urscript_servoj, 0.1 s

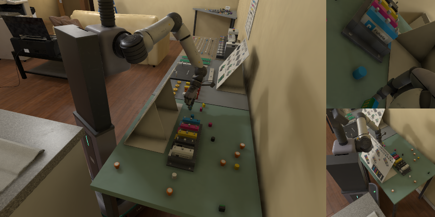R joints 110 -10 -28 100 22 -53 140, 335 -293 855, 0 0 -100, -99 -15 0, 6, tips 13 26 104, 14 51 105, 5 38 53, -8 36 47. Torso joints 828. Base. Camera -425 -857 1465, 58 60 -56, 73 -69 2
servoj([1.9254, -0.1735, -0.4970, 1.7534, 0.3927, -0.9326, 2.4353])
rq_move(236)
set_thumb([0.013, 0.026, 0.104])
set_index([0.014, 0.051, 0.105])
set_middle([0.005, 0.038, 0.053])
set_ring([-0.008, 0.036, 0.047])
set_torso([0.828])
set_base([0.000, 0.000, 0.0000])

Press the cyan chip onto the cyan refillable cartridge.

servoj([1.9697, -0.1831, -0.5509, 1.7919, 0.2450, -0.8222, 2.2324])
rq_move(255)
set_thumb([0.015, 0.040, 0.099])
set_index([0.016, 0.036, 0.100])
set_base([0.000, 0.000, 0.0002])
